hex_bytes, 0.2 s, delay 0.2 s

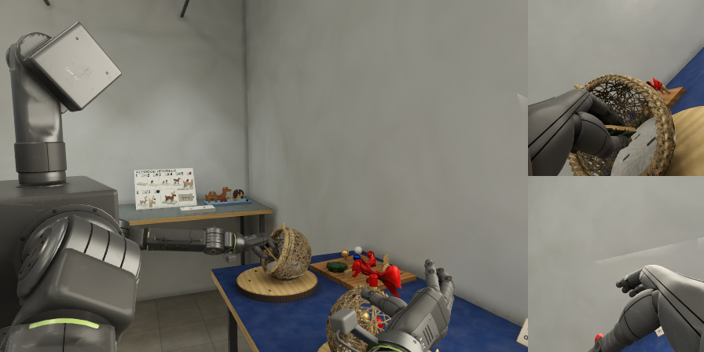R 187 202 502, -1 -9 100, 92 -40 -3, 81, tips 13 -10 103, 18 89 104, 3 90 105, -11 90 102, -24 88 86. L 25 373 1146, 62 74 26, -73 67 -17, 1, tips 13 -32 104, 20 -45 105, 5 -46 105, -8 -36 47, -18 -35 43. Base. Camera 473, 0 10 100, 100 2 0

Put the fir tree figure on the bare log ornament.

8008008008008008000008008008008008008008008008008008008008008008008067A787F73C7E67E5FFF800800800800800800800800800800800800800800800800800800
